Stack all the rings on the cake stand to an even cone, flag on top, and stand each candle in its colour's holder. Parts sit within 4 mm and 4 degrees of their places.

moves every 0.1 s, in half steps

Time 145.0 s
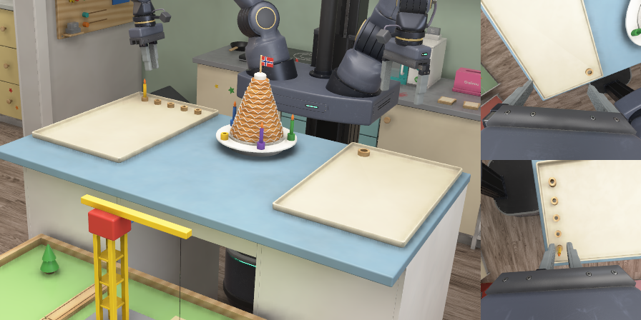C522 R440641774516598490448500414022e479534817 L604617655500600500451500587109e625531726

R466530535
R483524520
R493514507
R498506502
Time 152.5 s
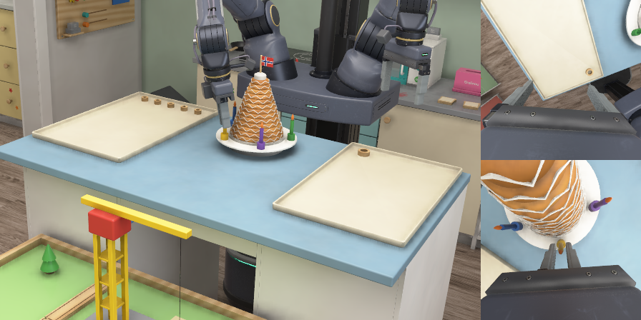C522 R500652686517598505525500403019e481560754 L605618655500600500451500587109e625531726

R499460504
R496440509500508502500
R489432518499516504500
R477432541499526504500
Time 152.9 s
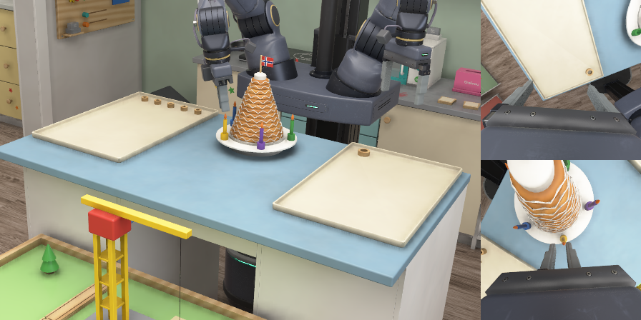C522 R498639688516599503518500402019e482554758 L605618655500600500451500587109e625531726

R466438564499532506500
R458450576501536506500
R460462579501536506540
R460472579501538506540
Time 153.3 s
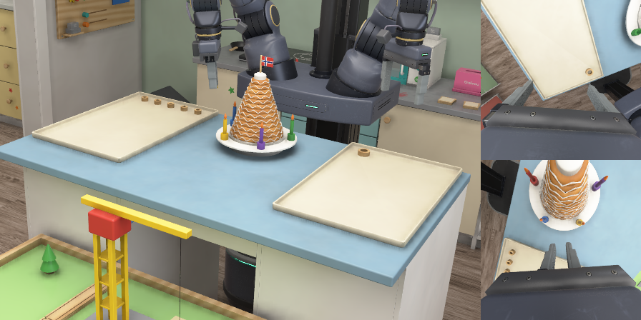C522 R490630704511599499492500400019e481542775 L605618655500600500451500587109e625531726

R462476575501538506540
R462478575501538506540
R460480579504538507540
R461482581504536507540
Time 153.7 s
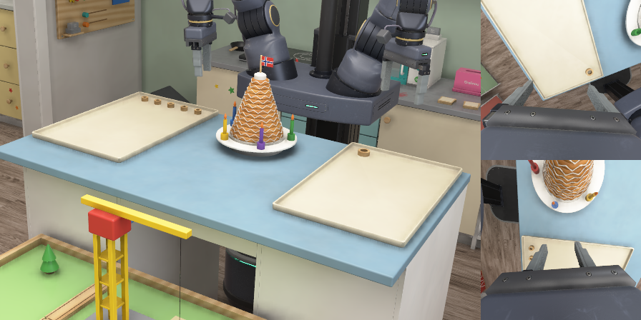C522 R482626720506600498464500407059e483534790 L605618655500600500451500587109e625531726

R459482581503536506540
R457480584503536506540
R455480590505536505530
R459484583505530505500
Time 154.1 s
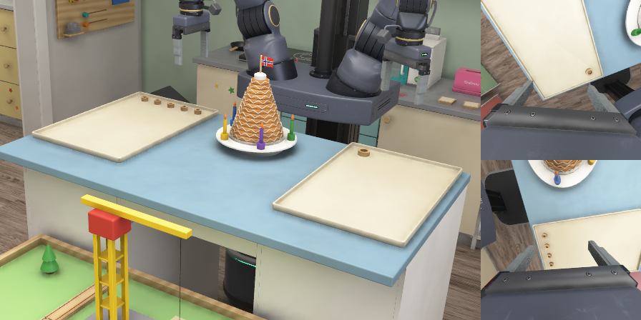C522 R472622737502600499442500419109e487529805 L605618655500600500451500587109e625531726

R464486568503522504500
R475490548502512502500
R482492534
R490496520
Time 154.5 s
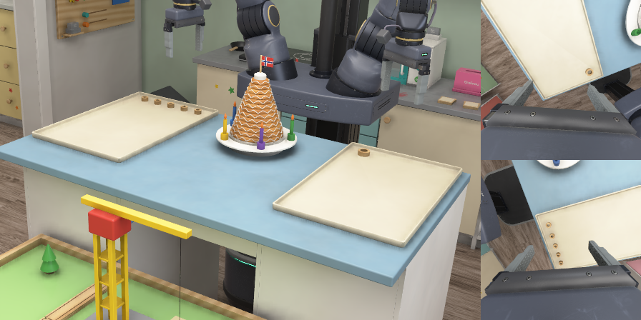C522 R467620747501600500435500424109e490528814 L605618655500600500451500587109e625531726

R496498511
hold
R500498502
hold
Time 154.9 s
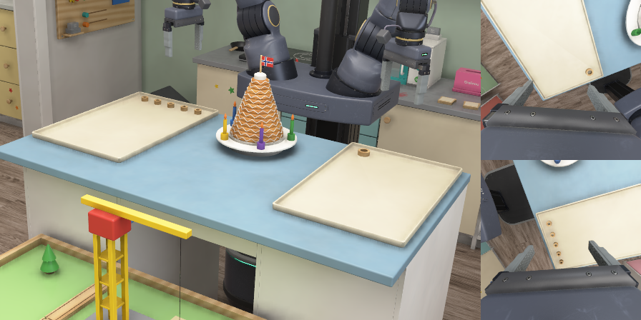C522 R467620747501600500436501424109e490528814 L605618655500600500451500587109e625531726

hold
hold
hold
hold
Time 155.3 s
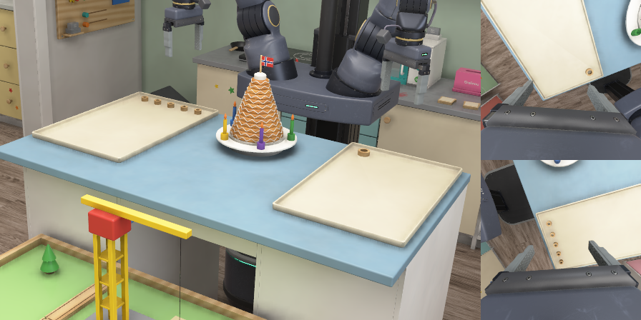C522 R467620747501600500436501424109e490528814 L605618655500600500451500587109e625531726

done
